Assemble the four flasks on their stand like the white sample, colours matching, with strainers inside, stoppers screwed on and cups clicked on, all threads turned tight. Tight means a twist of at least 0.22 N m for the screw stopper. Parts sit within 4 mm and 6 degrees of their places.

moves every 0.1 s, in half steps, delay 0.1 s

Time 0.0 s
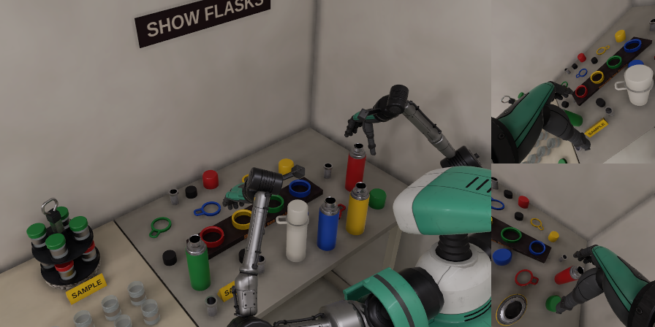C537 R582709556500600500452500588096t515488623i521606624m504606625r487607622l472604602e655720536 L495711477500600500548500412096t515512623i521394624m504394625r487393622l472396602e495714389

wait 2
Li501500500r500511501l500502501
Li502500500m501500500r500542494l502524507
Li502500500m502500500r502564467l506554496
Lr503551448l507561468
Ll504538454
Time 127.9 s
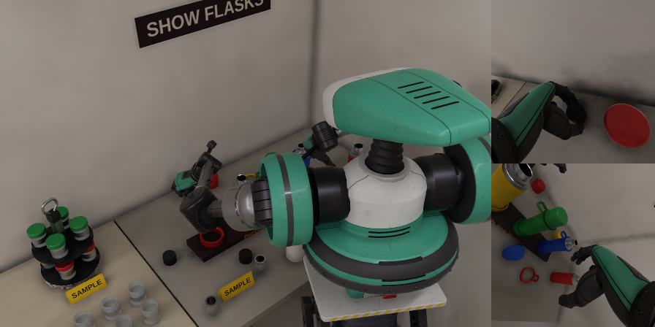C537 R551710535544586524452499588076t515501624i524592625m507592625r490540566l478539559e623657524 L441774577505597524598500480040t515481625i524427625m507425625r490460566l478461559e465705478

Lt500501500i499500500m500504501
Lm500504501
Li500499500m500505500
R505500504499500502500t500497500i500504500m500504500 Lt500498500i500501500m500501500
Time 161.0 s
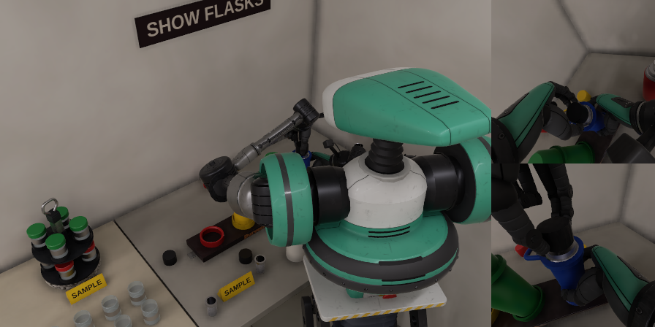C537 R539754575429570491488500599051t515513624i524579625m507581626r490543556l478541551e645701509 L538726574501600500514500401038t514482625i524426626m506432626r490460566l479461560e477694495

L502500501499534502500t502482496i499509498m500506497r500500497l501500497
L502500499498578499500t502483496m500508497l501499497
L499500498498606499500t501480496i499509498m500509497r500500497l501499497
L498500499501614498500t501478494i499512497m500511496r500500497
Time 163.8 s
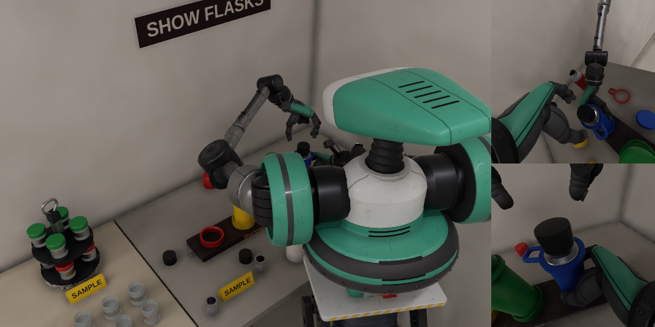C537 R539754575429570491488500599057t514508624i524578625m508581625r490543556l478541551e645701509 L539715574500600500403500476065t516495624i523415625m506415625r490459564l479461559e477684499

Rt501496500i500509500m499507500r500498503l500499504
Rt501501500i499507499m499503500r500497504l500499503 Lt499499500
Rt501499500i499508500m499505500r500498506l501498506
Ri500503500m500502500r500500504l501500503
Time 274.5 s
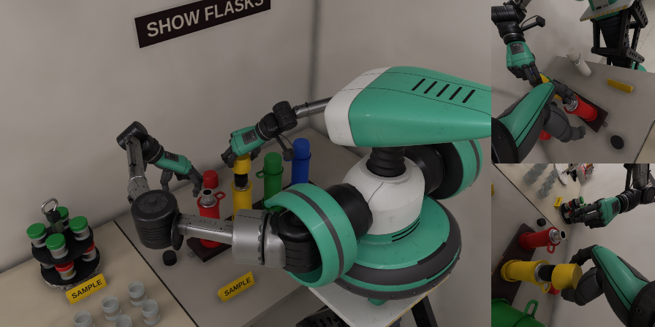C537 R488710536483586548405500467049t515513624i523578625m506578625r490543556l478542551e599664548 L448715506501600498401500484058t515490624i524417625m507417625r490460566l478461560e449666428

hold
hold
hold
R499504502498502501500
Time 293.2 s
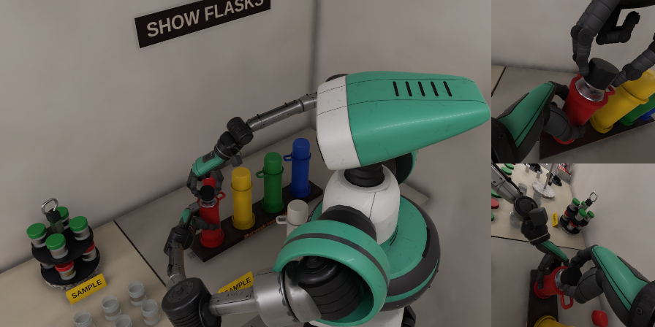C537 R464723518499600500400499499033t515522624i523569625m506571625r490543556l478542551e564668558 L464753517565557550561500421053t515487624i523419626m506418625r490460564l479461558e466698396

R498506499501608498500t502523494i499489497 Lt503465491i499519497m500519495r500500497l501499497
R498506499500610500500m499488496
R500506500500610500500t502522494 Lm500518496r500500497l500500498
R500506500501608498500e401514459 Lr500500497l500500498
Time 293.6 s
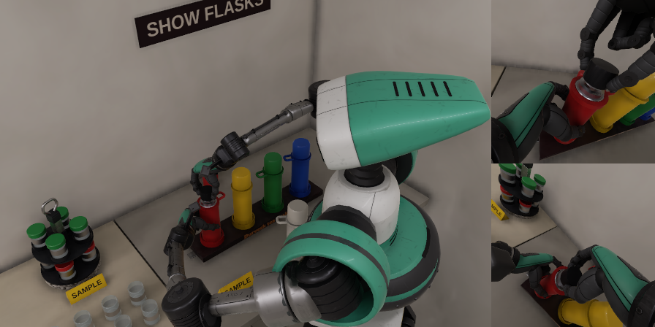C537 R463723518498600500426499568034t514522624i524569625m506572625r490543556l478542551e552671555 L464753517565557550561500421052t515487625i524420625m506419625r490460561l479460555e466698396

R501504498502582499500
R501504498502540499500
R502504499501512498500 Lr500499498l500499498
hold
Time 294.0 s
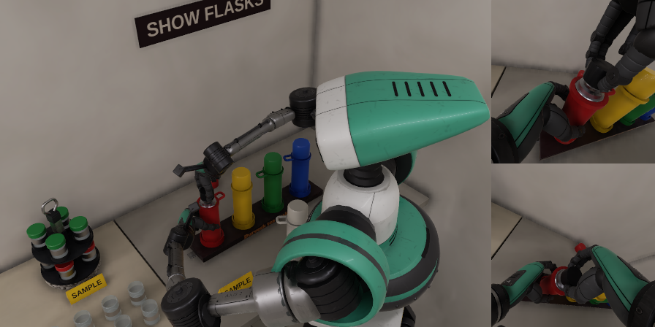C537 R463723517499600501465499594034t514522624i524569625m506572625r490543556l478542551e538673549 L464753517565557550561500421052t515487625i524420625m507419625r491460558l479460553e466698396

Rt503521495i499490498m500490497
R500504500501498498500t501510498i499495499m500495499 Lr499499499l500499499
R501504498501496498500t500499500i499500500m500499500
R501504498500496500500i500501500m500501500
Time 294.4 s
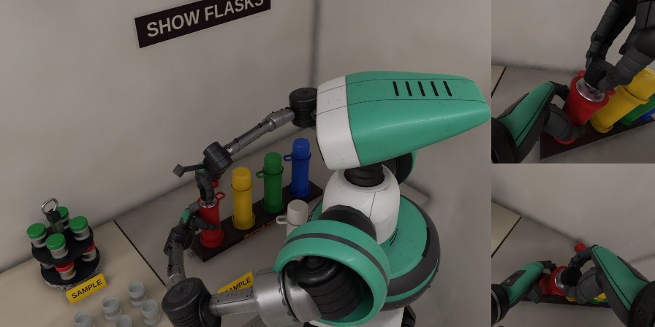C537 R463723517499600501464499593035t514521624i524570625m506572625r490543556l478542551e538673549 L464753517565557550561500421052t515487625i524420625m507419625r490459556l478458551e466698396

R500504500500496500500t500499500i500501500m500501500 Lr500498499
R502504501498468499500t500498500i500502500m500502500
R500500500499426498500t500497500i500503500m500503500
R502496501498396499500t500493500i500510500m500508500r500499502l500500502e591478539
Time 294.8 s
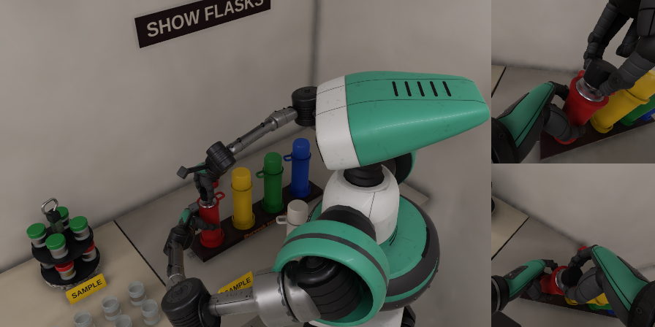C537 R463724517500600500449500586039t514519624i524573625m506574625r490543556l478542551e540673550 L464753517565557550561500421052t515487625i524420625m507419625r490457556l478458551e466698396

R501494502498388499500m500506500r500498506l501498505
R501494502498388501500i500506500r500499505l500499503
R500494500499392502500i500501500r500499503l501498505
R500496500499398502500r500498503l500499504
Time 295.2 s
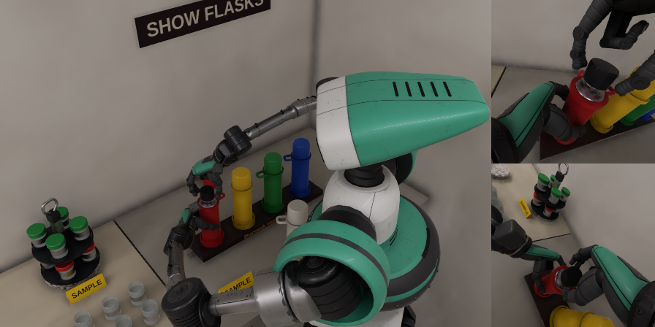C537 R463724518501600501401501516053t514513624i524581625m506581625r490541561l478540555e560669557 L464753517565557550561500421052t515487625i524420625m506419625r490457556l478458551e466698396

R498496499498404501500r500498504
R498496501498408501500r500499503e506492502
R498496501497408503500l501500501
R498496499498408501500r500501501
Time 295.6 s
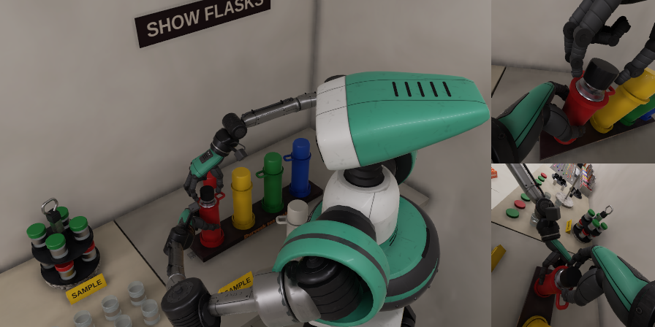C537 R463723518500600501413501451053t514512624i524581625m506581625r490539565l478539559e562668557 L464753517565557550561500421052t515487625i524420625m506419625r490457556l478458551e466698396

R500498500499406502500r500501501
R501500498499396502500
R501500498500388500500
R501498498500386500500e404508465
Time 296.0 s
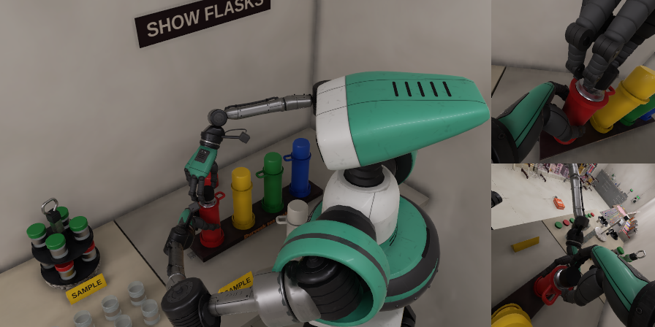C537 R463723518499600501468500405053t514512624i524581625m506581625r490540566l479539559e550672554 L464753517565557550561500421052t515487625i524420625m506419625r490457556l478458551e466698396

R501498498500386500500t501506500i500495500m500495500
R500498500500386500500
R500500500500400500500i500495500m500495500e418496451
R500498500502428499500t500504500i500495500m500495500
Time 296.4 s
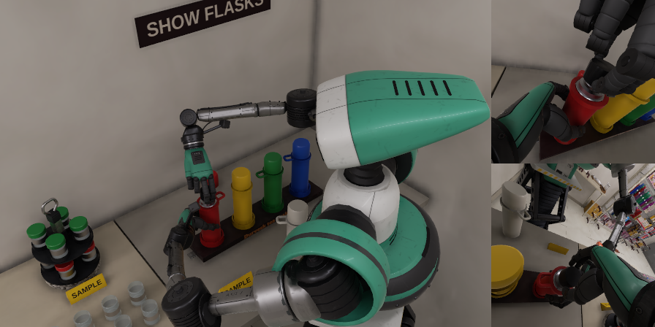C537 R463723517499600499544499410043t515517624i524576625m506576625r490540566l479539559e531672545 L464753517565557550561500421052t515487625i524420625m506419625r490457556l478458551e466698396

R502498501502458499500i500495500m500495500
R502500501t500498500i500495500m500495500
Ri500495500m500495500
Ri500495500m500495500
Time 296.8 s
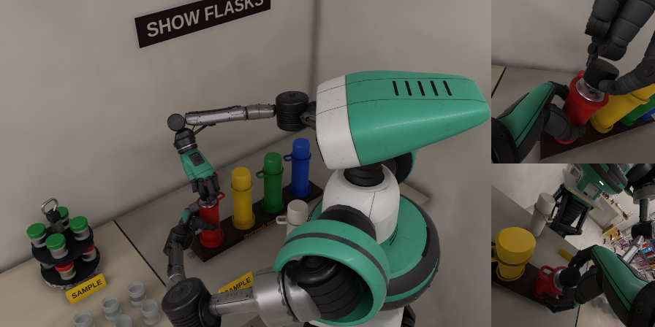C537 R464723517500600499560500420039t515517624i524571626m506571625r490540566l479539559e527672542 L464753517565557550561500421052t515487625i524420625m507419625r490457556l478458551e466698396

R500500500502508501500i500499500m500498500
R500500500502524501500t500509499i499497499m500498499
R499500502500550500500t501518498i499493498m500494498r500500497l500500497
R499500502500582500500t502524495i499489497m500490496e561498542
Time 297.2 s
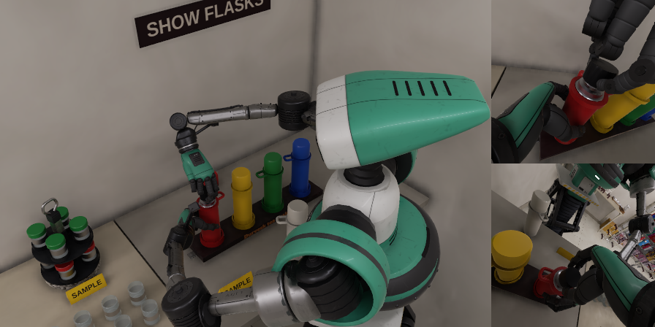C537 R463723517500600500550500413037t515517624i524569625m506569625r490540566l479539559e529672543 L464753517565557550561500421052t515487625i524420625m506419625r490457556l478458551e466698396

R499500502500606500500m500489496r500500497
R502500501500614500500t502523495i498487497m500487496r500500497l501500498
R500500500500614500500t502522495l501501498
R500500500499614502500r500500497l500501498e593484532
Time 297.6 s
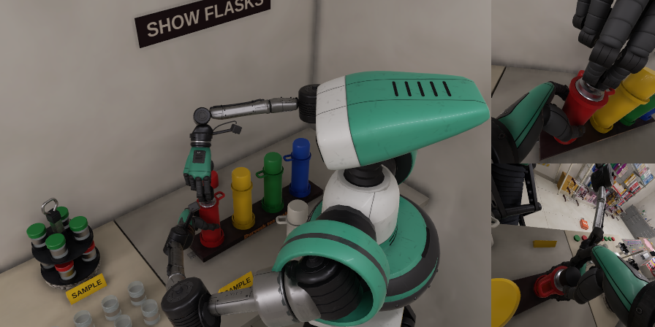C537 R463723518500600501469501405034t515519624i524568625m507569625r491540561l479540555e549672554 L464753517565557550561500421052t515487625i524420625m506419625r490457556l478458551e466698396

R500500500499610502500t503523495r500500497l500500498
R500500500499602502500
R500500500499594502500r499501498l500501498
R500500500500592500500
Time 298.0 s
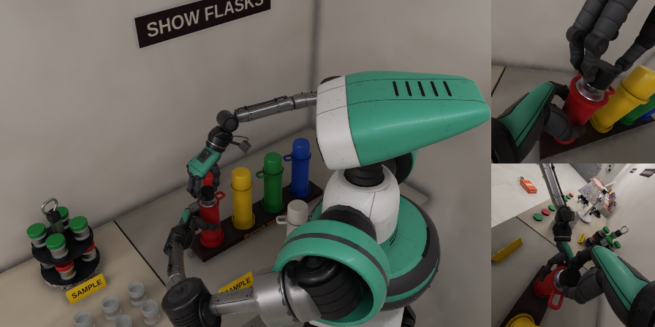C537 R463723518500600501417500444034t515519624i524568625m507569625r491540558l479540553e560669557 L464753517565557550561500421052t515487625i524420625m506419625r490457556l478458551e466698396

R501502498498592499500
R500500500500594500500r500501499l500501498
R500500500500598500500
R500500500500604500500
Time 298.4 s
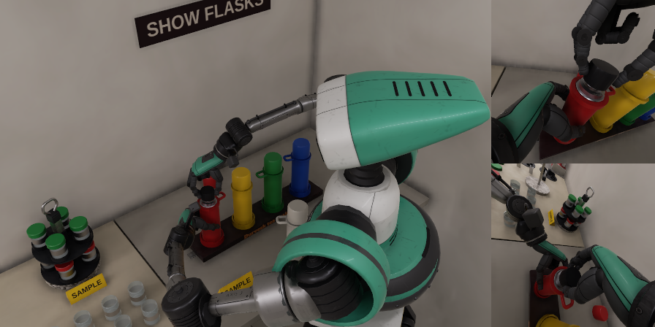C537 R463723518500600500400500506034t515519624i524568625m507569625r490541557l478542551e563668558 L464753517565557550561500421052t515487625i524420625m507419625r490457556l478458551e466698396

R498500499501610498500r500501499
R498500499501614498500e404512472
R500500500501614498500
R502500499502600499500
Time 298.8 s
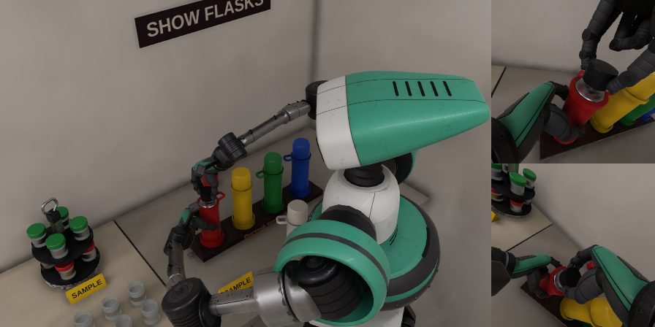C537 R463723518499600499441500581034t515519624i524568625m507569625r490542556l478542551e545671553 L464753517565557550561500421052t515487625i524420625m507419625r490457556l478458551e466698396

R502500499503560497500
R502500499501522496500
Rt504523495i498489497r500501500
Rt504516497i499492498m499491497
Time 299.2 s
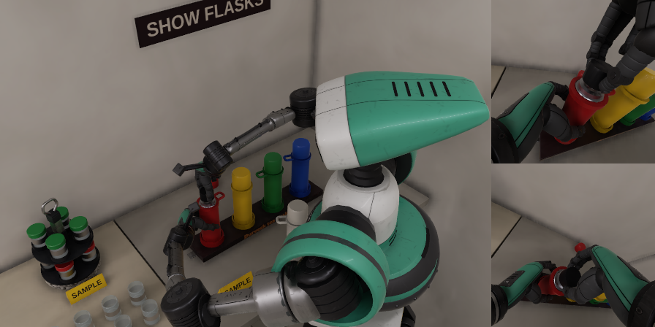C537 R463723518499600500464500593034t515519624i524568625m507569625r490542556l478542551e538673549 L464753517565557550561500421052t515487625i524420625m507419625r490457556l478458551e466698396

hold
Rt502515497i499492498m499492497
Rt500507499i499496499m500496499
R501500498500498500500t499500500i499500500m501500500
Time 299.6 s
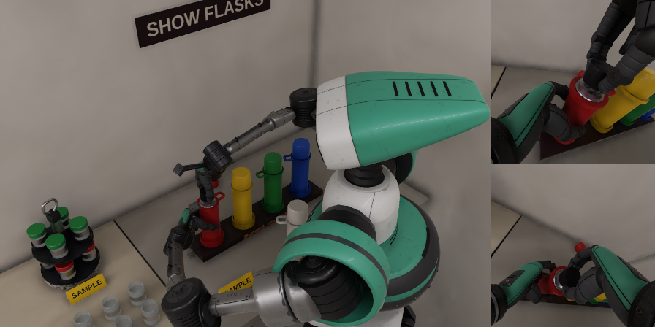C537 R463723518500600500464500593035t516518624i524569626m506569625r490543556l478542551e538673549 L464753517565557550561500421052t515487625i524420625m507419625r490457556l478458551e466698396

R500500500500496500500t499499500i500501500m501501500
R500500500500494500500t500499500i500501500m500502500
R500500500500464500500t500498500i500502500m500502500e529488516
R500500500500422500500t500496500i500503500m500504500
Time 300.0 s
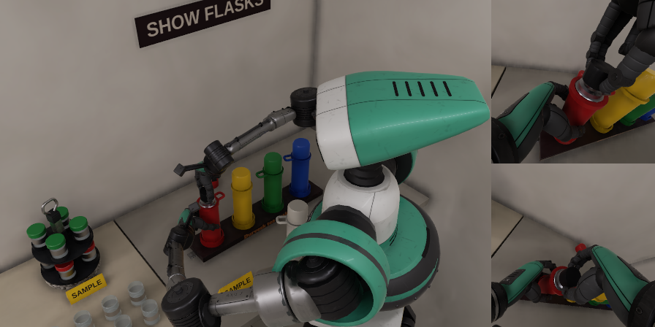C537 R463723518500600500454500589039t516517624i524571626m506572626r490543556l478542551e540672550 L464753517565557550561500421052t515487625i524420625m507419625r490457556l478458551e466698396

R502500501498396499500t500493500i500512500m500511500r500498503l500498504
R502498501498388499500t500496500i500510500m500509500r500499503l500499503
R502498501499388502500t500499500i500506500r500498507l501498506e587482524
R501498498499392502500r500500504l500499502
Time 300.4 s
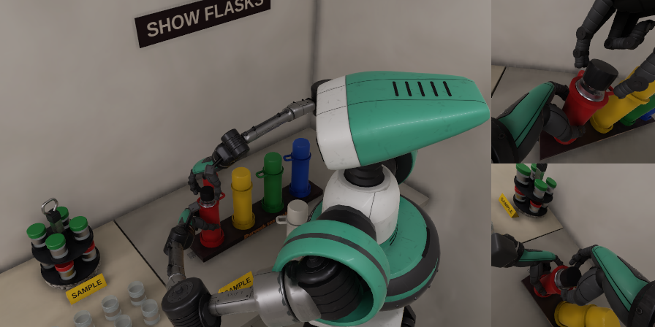C537 R463724518501600500409501542054t515511624i524581626m506581626r490542559l478541554e554670556 L464753517565557550561500421052t515487625i524420625m506419625r490457556l478458551e466698396

R498498499498398501500r500499503l500500502
R498498499498404501500r500500502l500500502
R498498501497408503500
R499498502498410501500r500500502
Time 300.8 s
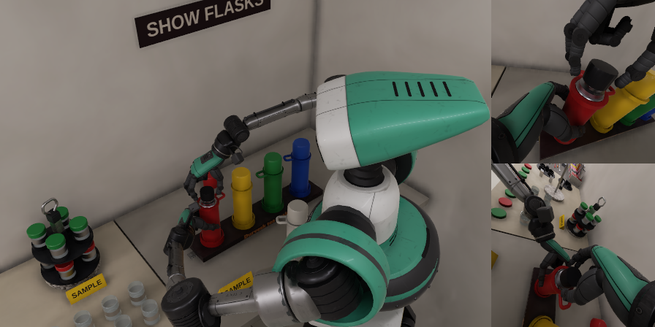C537 R463724518501600501404501471054t515512624i524581626m506581626r490541563l478540557e563668558 L464753517565557550561500421052t515487625i524420625m506419625r490457556l478458551e466698396

R500498500498410501500r500500502l500500502
R501498498499404502500
R501500498500394500500e430510483
R501500498500388500500m500499500l501499501
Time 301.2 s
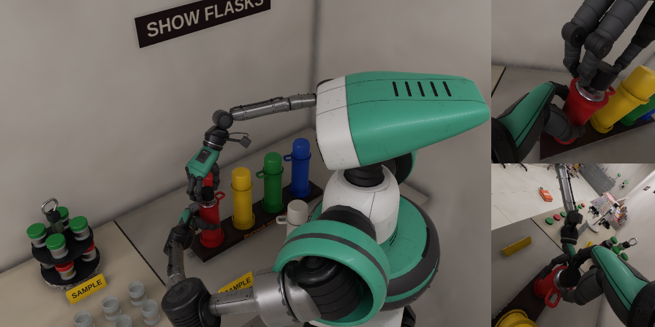C537 R463724518500600501443500418054t515512624i524581626m506581626r490541566l478540559e558670556 L464753517565557550561500421052t515487625i524420625m506419625r490457556l478458551e466698396

R498498499500386500500
R501500498500386500500t500505500i500495500m500495500
R502500499500386500500m500494500e406500449
R502498501500402500500t500505500i500494500m500494500
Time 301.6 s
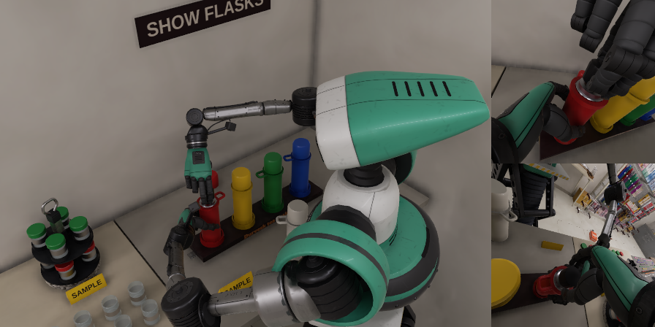C537 R463724517499600499530500405047t515515624i524577626m506577626r490541566l479539560e535673547 L464753517565557550561500421052t515487625i524420625m507419625r490457556l478458551e466698396

R500498500502432499500t500504500i500494500m500494500
R502500501502462499500t499504500i500494500m500494500
R501500502t499504500i500493500m500494500
Rt499499500i500493500m500494500
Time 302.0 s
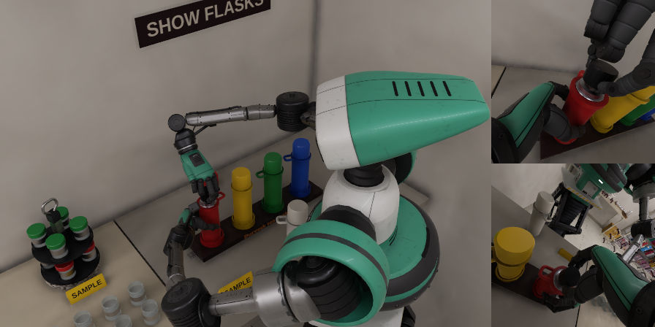C537 R464723517499600499559500419038t515518625i524572626m506571626r490541566l479539560e528672543 L464753517565557550561500421052t515487625i524420625m507419625r490457556l478458551e466698396

Rt500504499i500496499m500498499
R500500500502510501500t501514498i499493498m500495498r500500498l500501498
R500500500502526501500t502524495i498491497m500492496r500500497l501500497
R500500500500554500500t502525494i498489497m499490496e538496529
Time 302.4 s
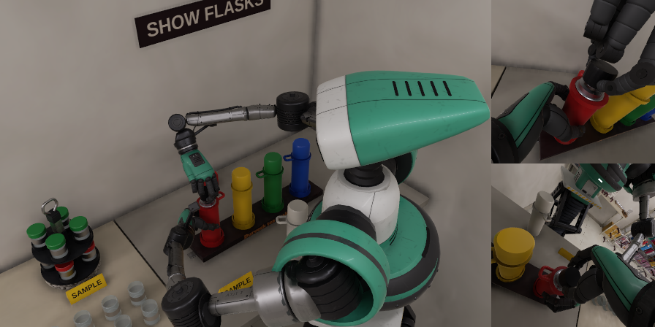C537 R463724517499600500555500417035t515519624i524570626m507569625r490541565l479539559e528672543 L464753517565557550561500421052t516487625i524420625m506419625r490457556l478458551e466698396

R500500500500584500500t503525494i498486497m499488496r500500497l501500497
R499500502500606500500r500500497
R499500502500614500500l500500497 Lt502465491i497519497m500517497
R500500500500616500500r499500497l500500498e599490540
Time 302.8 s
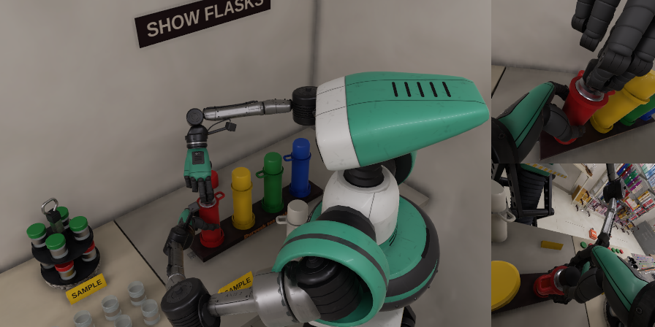C537 R463724518500600501487501401034t515520624i524570626m506569625r491541561l479539555e544672552 L464753517565557550561500421052t515487625i524420625m507419625r490457556l478458551e466698396

R500500500499616502500
R500500500499610502500r500501497l500501498
R500500500499600502500 L500500500
R500500500499594502500
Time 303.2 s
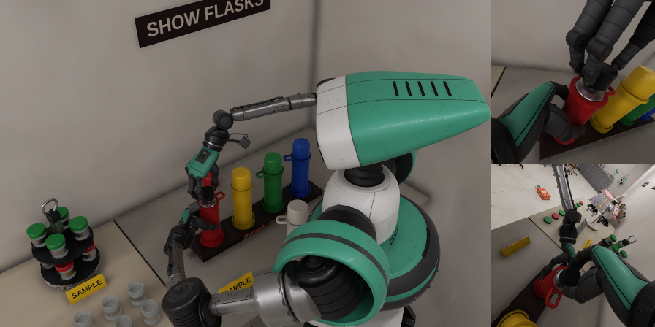C537 R463724518500600501427501432034t514520624i524569626m506568625r490541558l479540553e558670557 L464753517565557550561500421052t515487624i523420626m507419626r490457556l478458551e466698396

R500500500500590500500i498487496r499501498l500501499
R501500498500590500500
R501500498502594501500
R500500500502602501500
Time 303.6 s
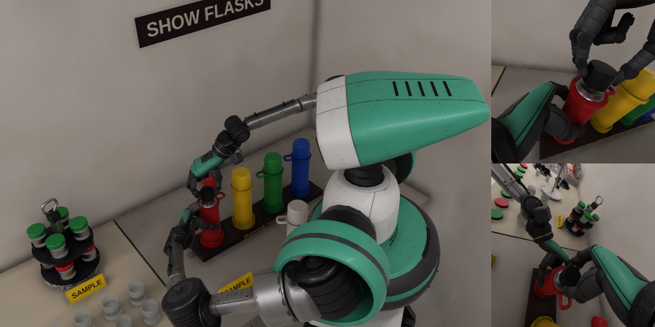C537 R463724518500600500400500491034t514520624i524569626m506568625r490542556l478541552e564668558 L464753517565557550561500421052t515487624i523420626m507419626r490457556l478458551e466698396

R500500500502608501500
R498500499500612500500e418508480
R498500499501614498500
R500500500502614499500t505525494r500501499l500501499
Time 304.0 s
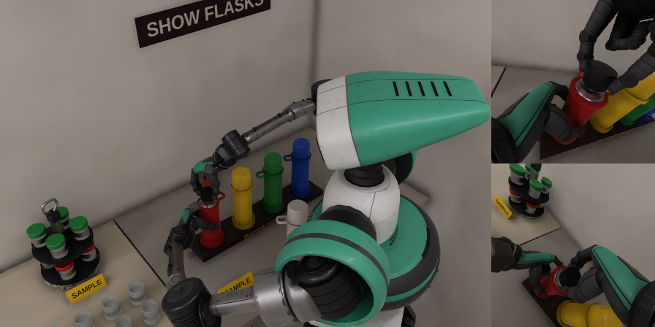C537 R463724518499600499429501570034t514520624i524569626m506568625r490542556l478541551e549671554 L464753517565557550561500421052t515487624i523420626m507419626r490457556l478458551e466698396

R501500498502594499500
R501500498502552499500
R502500499
hold
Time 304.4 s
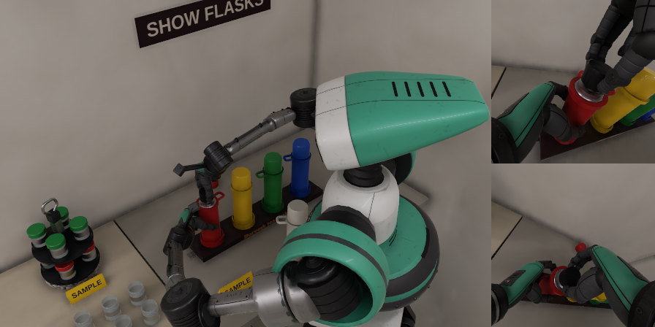C537 R463724518499600500465500594034t515520625i524569626m506568625r490543555l478542551e539673549 L464753517565557550561500421052t515487624i523420626m507419626r490457556l478458551e466698396

R502500501501500498500
Rt502514497i499492498m500494498
R499500498500498500500t500501500i500499500m500499500
R499500498500496500500t500499500i500501500m500501500
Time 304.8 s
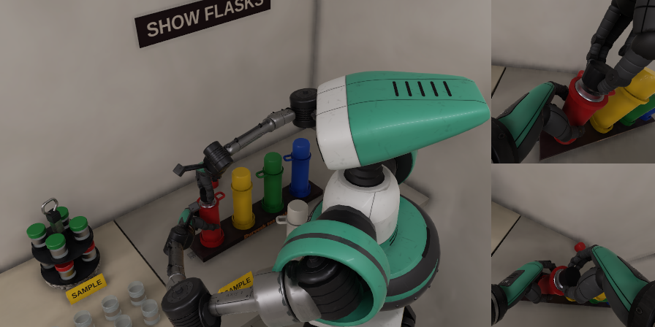C537 R463724518499600500464500593035t515519625i524570626m506569625r490543555l478542551e538674549 L464753517565557550561500421052t515487624i523420626m507419626r490457556l478458551e466698396

R500500500500494500500t500498500i500501500m500501500
R500500500500474500500t500498500i500502500m500502500e520488512
R500500500500434500500t500498500i500502500m500502500
R500500500498402499500t500494500i500509500m500510500r500499502l500499501
